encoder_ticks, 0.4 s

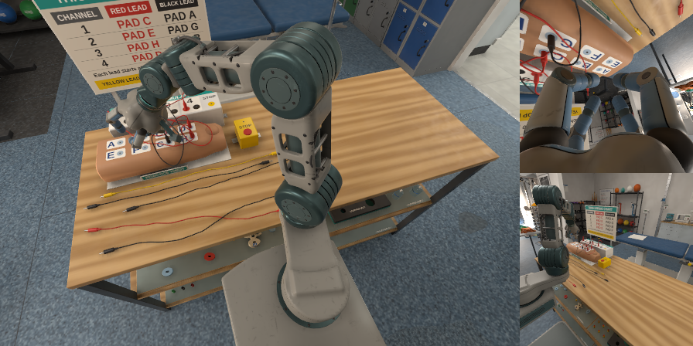R joints 13 -52 6 110 -12 24 -36, 566 325 1040, 36 53 -77, -2 82 57, 35, tips 0 -27 158, 27 0 157, 0 27 158, -27 0 158. Torso joints 566. Base. Head -18 56. Camera 8 141 1527, 53 -17 -83, -31 -95 0
2198,1453,2122,3299,1912,2326,1635,35,0,-27,158,27,0,157,0,27,158,-27,0,158,566,0,0,2048,1842,2683

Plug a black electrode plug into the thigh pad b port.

2242,1459,2133,3369,1771,2249,1788,35,0,-27,157,26,0,158,0,27,158,-27,0,157,566,0,0,2048,1843,2683
